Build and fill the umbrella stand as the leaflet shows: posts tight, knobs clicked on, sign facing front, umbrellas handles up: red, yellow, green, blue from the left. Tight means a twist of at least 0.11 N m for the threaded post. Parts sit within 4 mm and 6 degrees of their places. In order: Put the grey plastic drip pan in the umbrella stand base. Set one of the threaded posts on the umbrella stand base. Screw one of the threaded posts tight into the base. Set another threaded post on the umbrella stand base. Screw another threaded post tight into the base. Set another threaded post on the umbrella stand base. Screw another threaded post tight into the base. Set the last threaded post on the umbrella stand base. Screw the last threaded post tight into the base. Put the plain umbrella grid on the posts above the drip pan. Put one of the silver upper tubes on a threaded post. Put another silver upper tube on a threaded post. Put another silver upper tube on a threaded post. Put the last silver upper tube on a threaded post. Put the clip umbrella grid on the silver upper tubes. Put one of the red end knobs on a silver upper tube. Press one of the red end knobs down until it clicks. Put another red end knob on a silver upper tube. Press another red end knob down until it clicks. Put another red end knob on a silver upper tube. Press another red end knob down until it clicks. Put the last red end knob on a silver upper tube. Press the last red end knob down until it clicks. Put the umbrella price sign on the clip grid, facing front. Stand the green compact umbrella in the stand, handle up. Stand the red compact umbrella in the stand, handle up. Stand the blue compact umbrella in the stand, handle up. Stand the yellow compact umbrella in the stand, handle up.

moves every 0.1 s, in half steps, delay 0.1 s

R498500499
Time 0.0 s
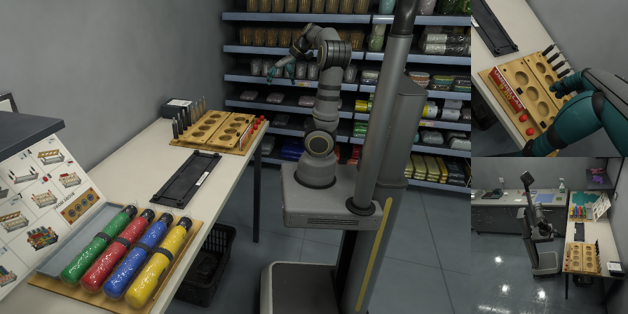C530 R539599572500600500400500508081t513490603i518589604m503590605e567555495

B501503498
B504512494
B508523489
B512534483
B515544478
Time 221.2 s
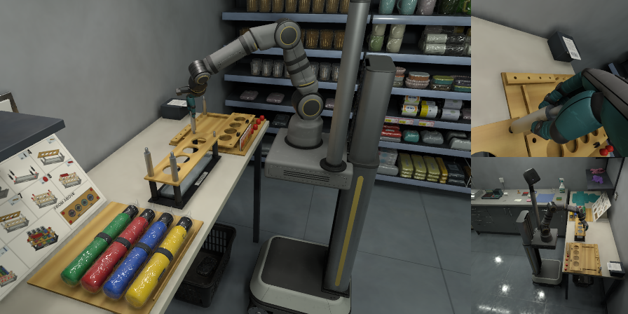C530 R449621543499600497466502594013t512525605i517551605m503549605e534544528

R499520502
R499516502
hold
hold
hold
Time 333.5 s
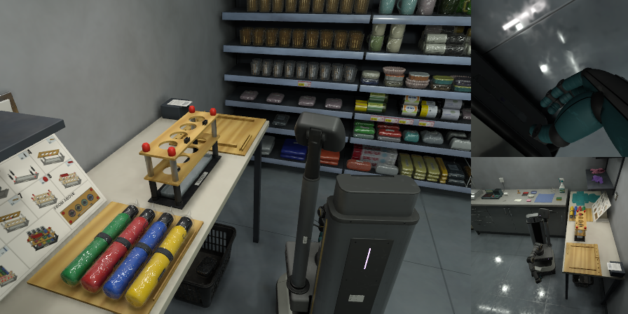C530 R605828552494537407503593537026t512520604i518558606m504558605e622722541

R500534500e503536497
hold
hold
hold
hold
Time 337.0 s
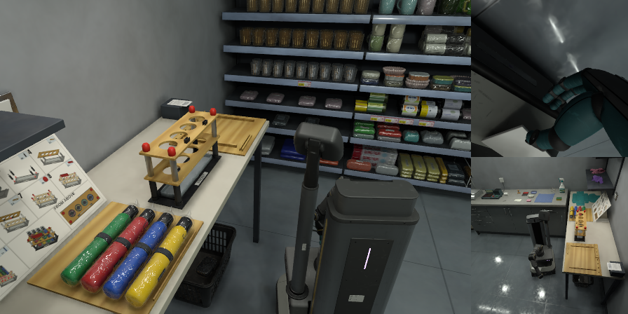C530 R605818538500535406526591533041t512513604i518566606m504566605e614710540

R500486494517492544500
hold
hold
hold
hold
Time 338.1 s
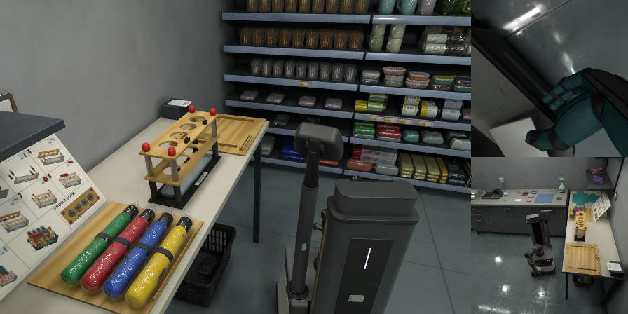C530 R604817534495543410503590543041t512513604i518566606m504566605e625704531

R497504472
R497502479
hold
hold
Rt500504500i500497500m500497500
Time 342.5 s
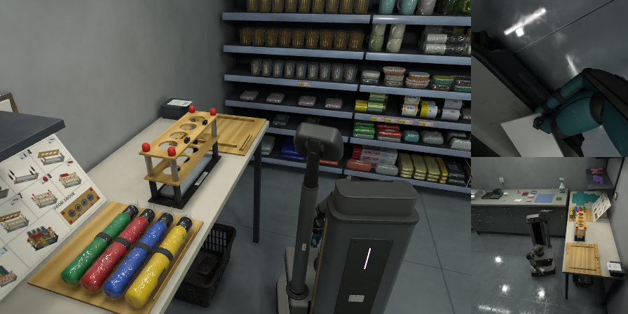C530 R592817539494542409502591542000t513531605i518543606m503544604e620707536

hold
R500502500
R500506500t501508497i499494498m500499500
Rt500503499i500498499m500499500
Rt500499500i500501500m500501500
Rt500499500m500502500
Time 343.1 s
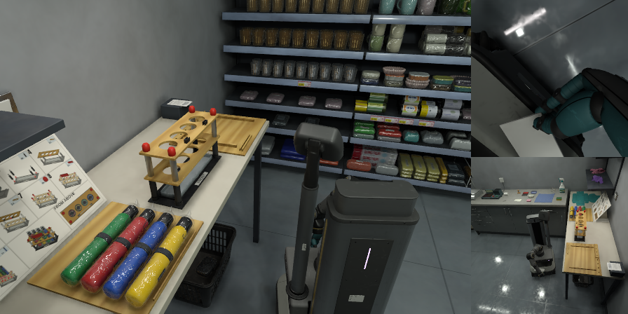C530 R592818539494542409502591541001t512530605i518543606m503544605e620707536

Rt500499500i500503501m500503500
Rt500499499i500506501m500503500
Rt500496499i500509500m500506500
Rt500494500i500512500m500508501
Rt500496500i500511500
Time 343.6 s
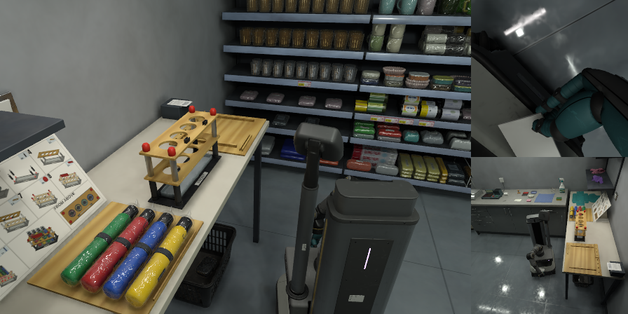C530 R592818539494542409502591542008t512527604i518547607m503548604e620708536

Rt501499500i500505499
hold
hold
Rt500501500i500499500
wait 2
R516500494496510501500t500494500i500506500m500506500
R530500489491520502500t500489500i500511500m500512500
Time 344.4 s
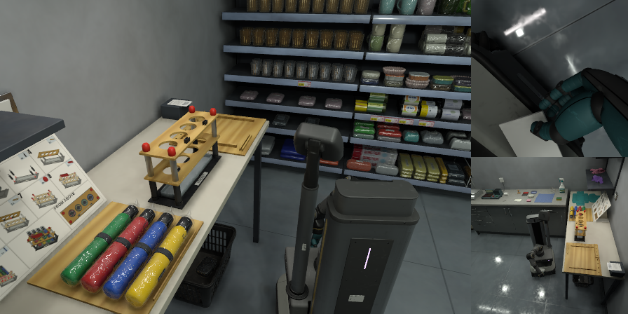C530 R592818539494542409502591542018t513524604i518555606m503555605e620708536

R541500484487528503500t500485500i500515500m500515500
R544500483486532505500
R544502481484532504500
R544502481484534504500
R544500481485534502500
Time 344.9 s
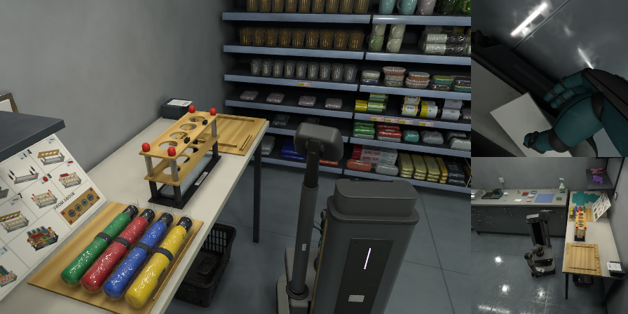C530 R599818536475533409507594532049t513509604i518570606m503570605e626709533

R542500482487532503500
R530500487491522502500
hold
R507500498
hold
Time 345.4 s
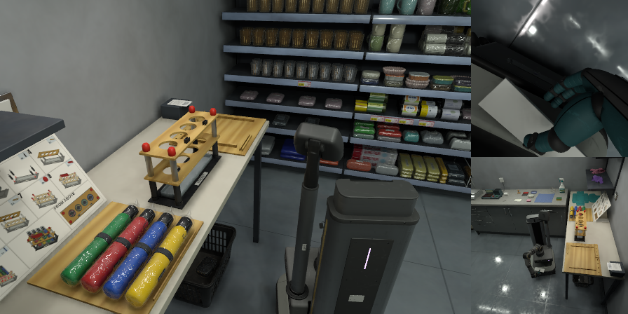C530 R605818533460527412511596524050t513508604i518570606m503570605e633712529

hold
hold
R496500491498500499500
R492500483t500503500i500498500m500497500
Rt500506500i500496500m500495500
Ri500496500m500495500
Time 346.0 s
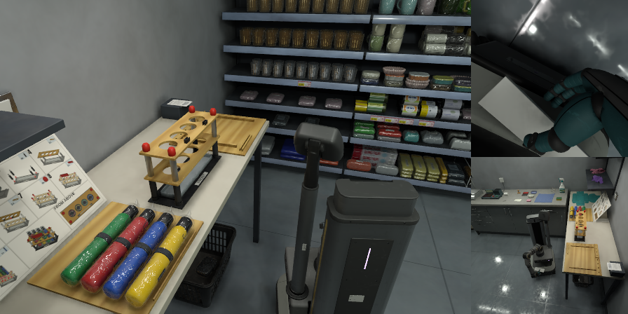C530 R605818532459526412511597524049t513508604i518570606m503570605e633711529

R499498498t500505500i500495500m500495500
Rt500504500i500495500m500495500
Rt500504500i500494500m500495500
Rt500504500i500494500m500495500
R500500500t500504500i500493500m500495500
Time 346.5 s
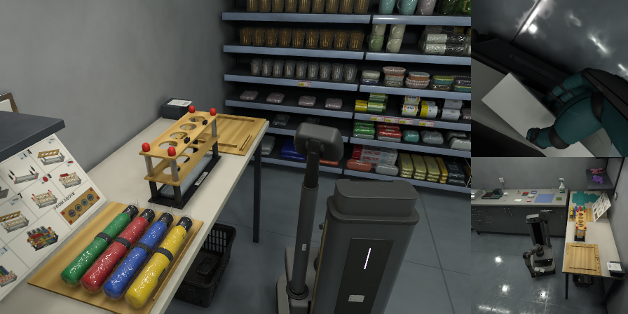C530 R604818531460526412511597523034t513516605i518563606m503562605e632711529

Rt500504500i500493500m500495500
Rt500504500i500493500m500495500
Rt500504500i500493500m500495500
Rt500505500i500493500m500495500
Rt500505500i500493500m500495500
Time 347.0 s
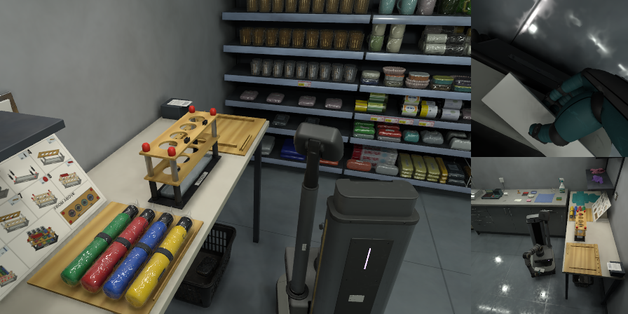C530 R604818531460526412511597523020t513521605i518552606m503554605e633711529

Rt500505500i500493500m500494500
Rt500505500i500493499m500494500
Rt499505500m500494500
Rt499505500m500493499
Rt500501500m500497499
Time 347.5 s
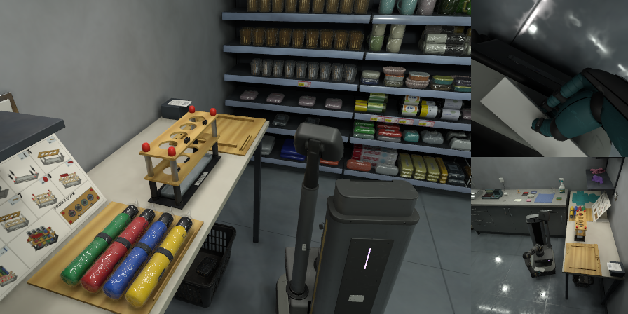C530 R604818531460526412511597524005t513528605i518543606m503548606e632711529

Rt501505498i499495498m500497498
Rt501510496i499492497
Rt501512495i499490496m500497498
Rt501511496
Ri498489496m500497499
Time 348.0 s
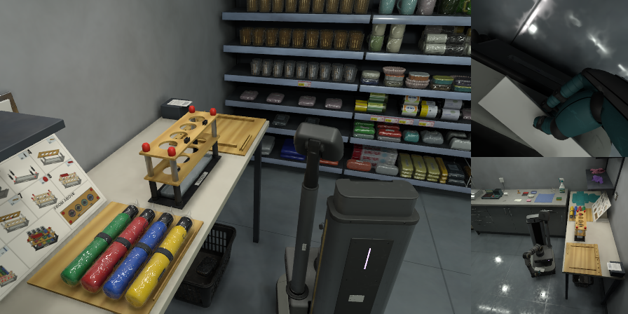C530 R604818531460526412511597523000t513531604i518543606m503545605e632711529

hold
hold
hold
R500494506t501509497i499492496m501500500
R501488513t501508498i499493498m500501501
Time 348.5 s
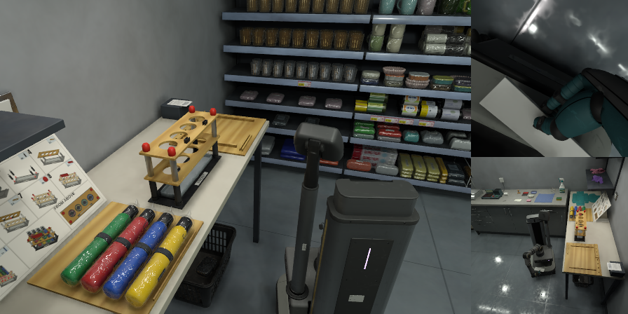C530 R604818531460526412511597523000t513530604i517542605m503544604e632711529

R500478515
R501472511
R500468506i500492497m500499499e504480486
R501468504
R499476502499500502500
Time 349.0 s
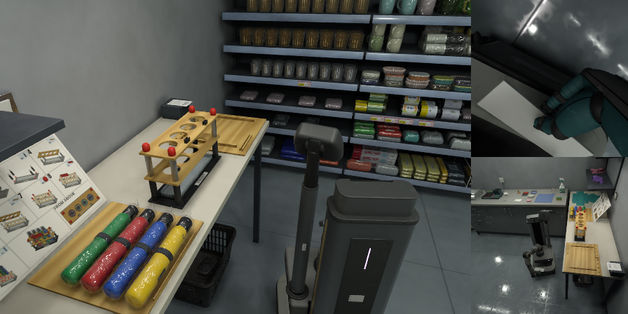C530 R604814533459526412511597523001t512530604i517542605m503545605e632708528

hold
hold
hold
hold
R501488504509498496500
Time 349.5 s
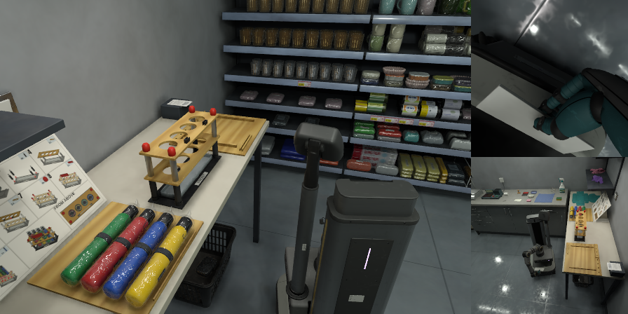C530 R604811533459526412510597523001t512530604i518541605m503546605e633707527

R501478504521496491500
R500470506530494487500
R498468506533494486500
R498466506533494486500
R498466506532494488500t503508498i499494498
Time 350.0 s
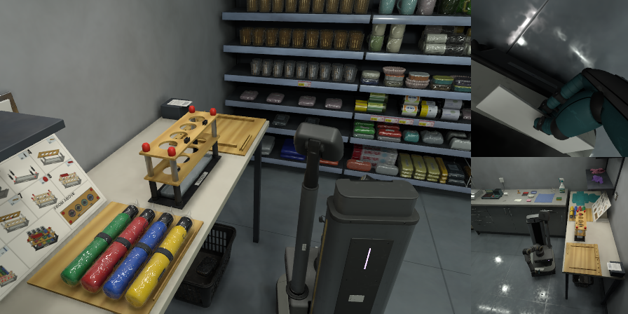C530 R604807534464542417516591539001t512530604i518541605m503546605e630698523

R499466504532494488500
R499468504534494488500
R499468504535492486500
R499468504535492486500
R499468504532492488500
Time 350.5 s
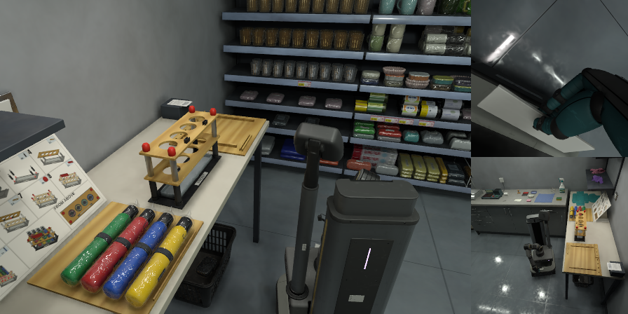C530 R604801536473564428521577560001t512530605i517541605m503545605e623685514

R499468504530494487500
R499478502521496491500
hold
Rt503509497m500499500
hold
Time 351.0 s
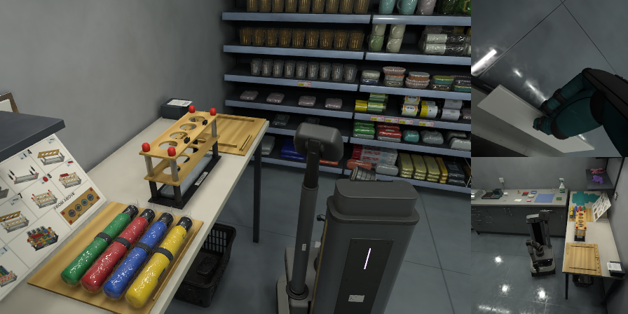C530 R604797537480576439524565573001t512530605i517541605m503545605e614676507

hold
R501484527509500498500
R500470556518498496500
R501456581525496492500
R500452593527496491500
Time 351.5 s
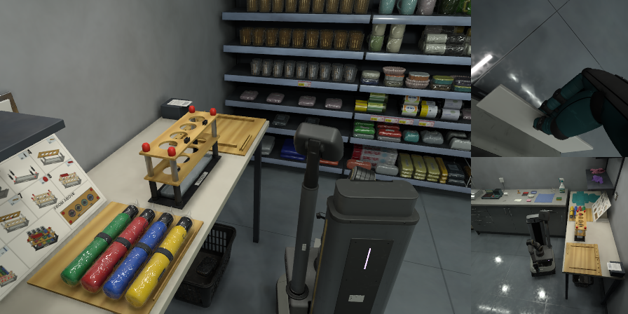C530 R604794542481580443524560576001t512530604i517541605m503546606e613675506

R500448599529496491500
R498446601529496491500
R497438598531494492500
R496428594531494492500
R494416583531492494500e478484473
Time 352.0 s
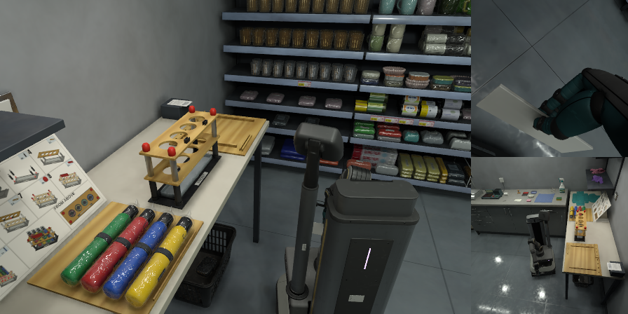C530 R604783562489591460525542587001t512530604i517541605m503546606e608673504

R493404573529492493500
R490390560526490495500
R488380546524488494500
R486374536522486495500
R485372527521486497500t504510496i499493497
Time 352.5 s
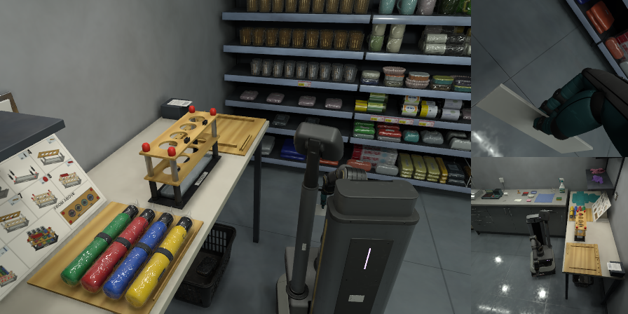C530 R603763576495597478520523595001t512530604i517541605m503546606e601669496

R483372524519486497500t504512496i499492497
R483370524519486497500i499491496m500498499
R483370524519486497500
R484370523519486499500
R484380521517488498500m500499500
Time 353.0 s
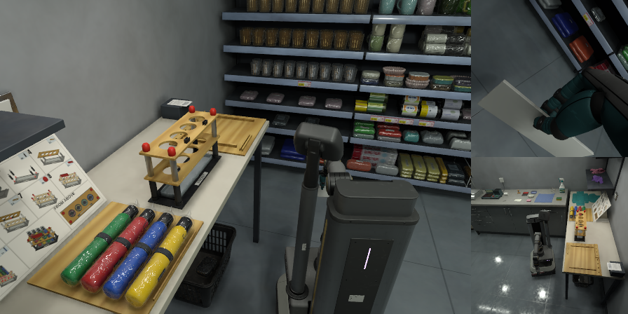C530 R600736582499600492511509599000t513531604i516542605m503545605e585667486

R487398517515490498500
R493432512511494499500
R496464507506496500500t503508497i501493497m501500500
hold
hold
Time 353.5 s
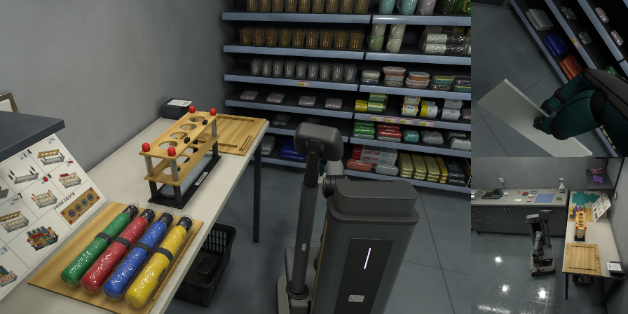C530 R598720585500600500505500600001t513531604i517542605m503546606e581668483

Rm500499499
R502500501
R502498501
R502494501
R502486501e494488500
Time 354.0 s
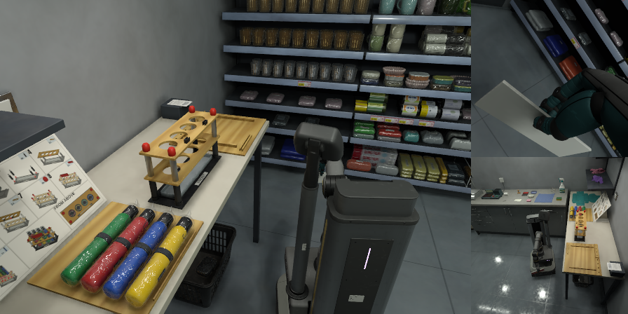C530 R598720585500600500505500600001t513530604i518542605m504546605e581668483

R502478501e494478500
R500470500e496466501
R500462500e500460500
R500454500e500454500
R502446501e500450500
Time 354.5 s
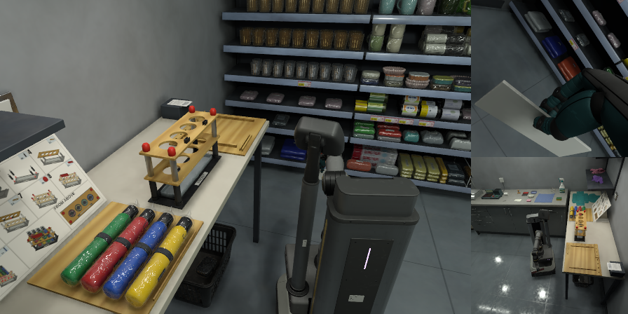C530 R598714585500600500505500600001t513530604i518542605m504546605e580663483

R502438501e500448500
R502436501e500446500
R500438500e500446500
R499442502e500446500
R499446502e500446500
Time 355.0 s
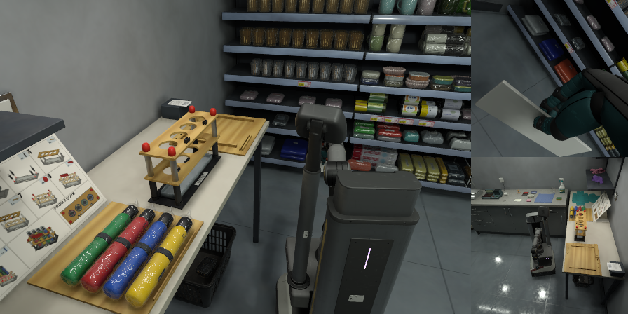C530 R598702585500600500505500600001t513530604i518542605m504546605e580653483

R502446501e500446500
R502446501e500446500
R502448501e500446500
R500446500e500446500
R500446500e500446500
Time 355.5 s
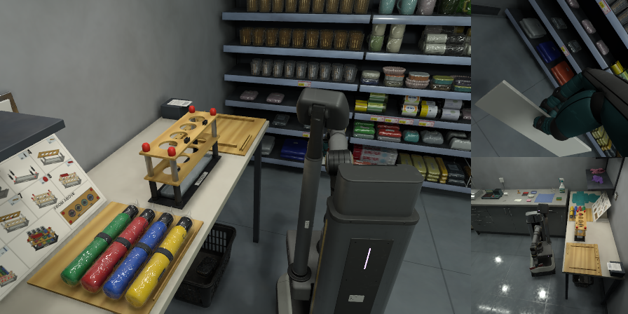C530 R598691585500600500505500600001t513530604i518542605m504546605e580642483

R500444500e500446500
R502444501e500446500
R502446501e500446500
R502448501e500446500
R499448502e500446500
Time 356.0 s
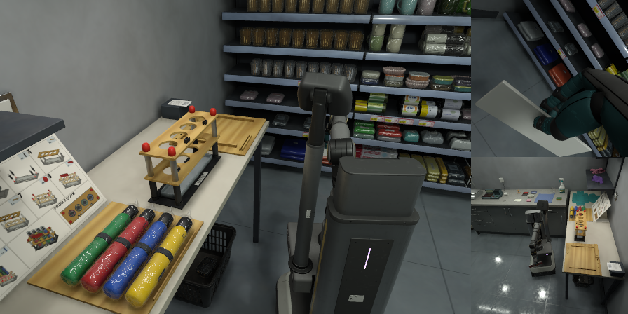C530 R598680585500600500505500600001t513530604i518542605m504546605e580631483

R499448502e500446500
R501446502e500446500
R502446501e500446500
R502444501e500446500
R500444500e500446500
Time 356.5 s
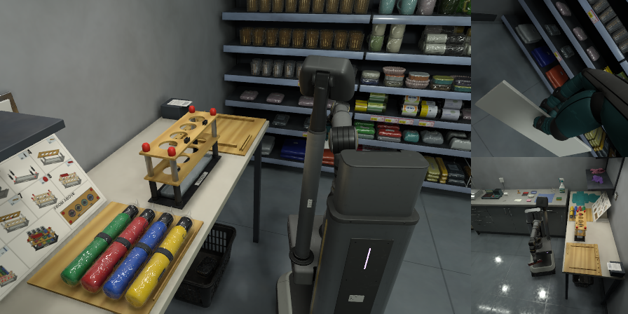C530 R598669585500600500505500600001t513530604i518542605m504546605e580620483

R500444500e500446500
R500446500e500446500
R502448501e500446500
R502448501e500446500
R502446501e500446500
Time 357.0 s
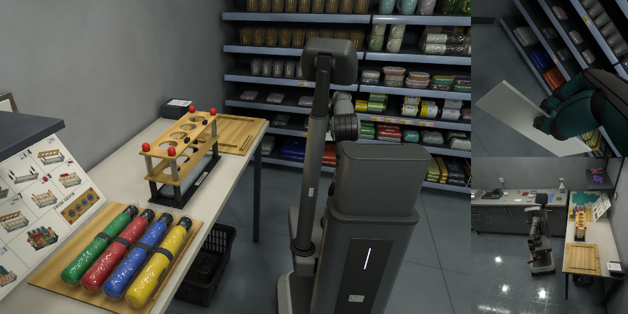C530 R598658585500600500505500600001t513530604i518542605m504546605e580609483

R502446501e500446500
R501444502e500446500
R501444502e500446500
R499446502e500446500
R500448500e500446500
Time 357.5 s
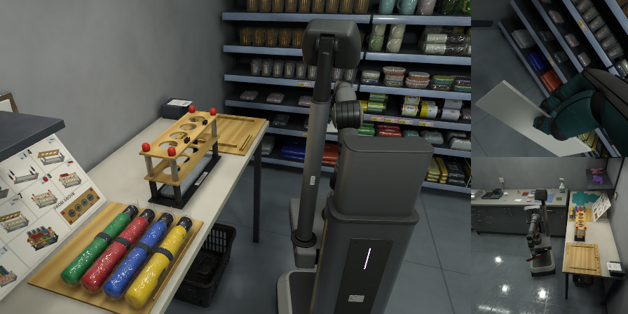C530 R598648585500600500505500600001t513530604i518542605m504546605e580598483

R500446500e500446500
R502446501e500446500
R502446501e500446500
R502444501e500446500
R502446501e500446500
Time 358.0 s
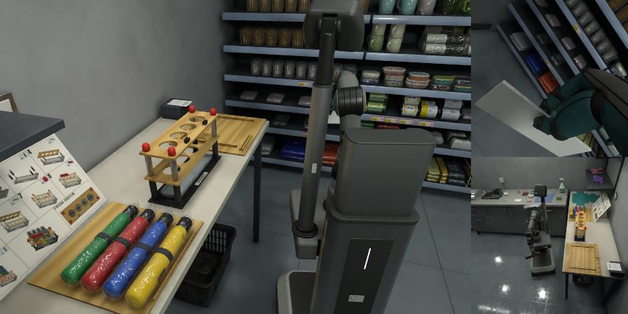C530 R598636585500600500505500600001t513530604i518542605m504546605e580587483

R502446501e500446500
R502446501e500446500
R501448502e500446500
R499452502e500446500
R499460502e500448500
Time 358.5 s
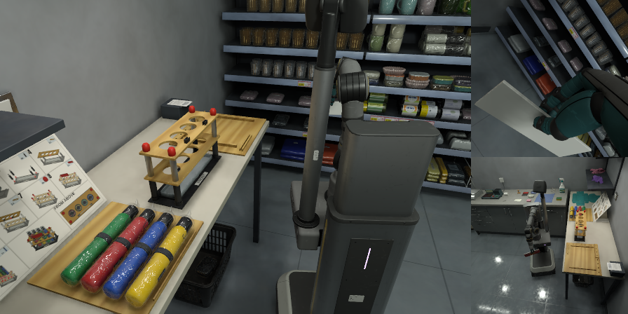C530 R598626585500600500505500600001t513530604i518542605m504546605e580576483

R502468501e500458500
R502478501e500472500
R502486501e500486500
hold
hold
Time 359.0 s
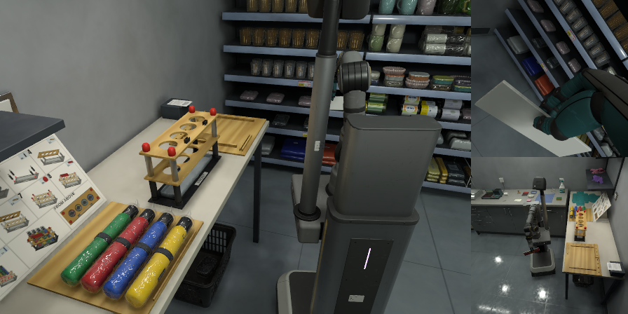C530 R598620585500600500505500600001t513530604i518542605m504546605e580568483

hold
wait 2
R502488501e500488500
R502474501e500474500
R502456501e500458500
R502440501e500450500
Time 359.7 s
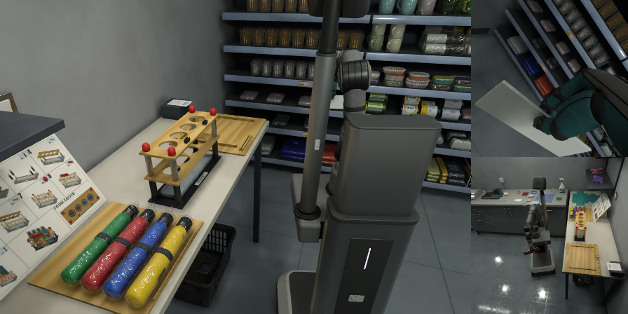C530 R598619585500600500505500600001t513530604i518542605m504546605e580566483

R501436502e500446500
R501436502e500446500
R501442502e500446500
R500444500e500446500
R500446500e500446500
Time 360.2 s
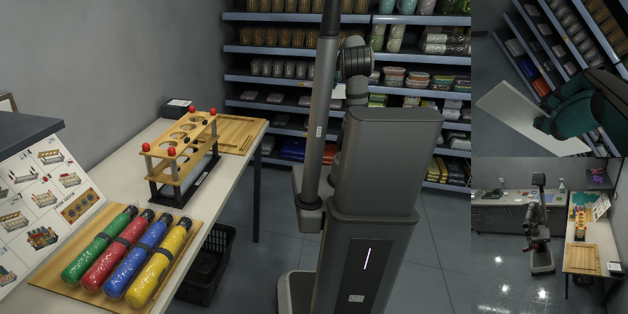C530 R598607585500600500505500600001t513530604i518542605m504546605e580556483

R500446500e500446500
R502446501e500446500
R502448501e500446500
R502458501e500446500
Re499460502
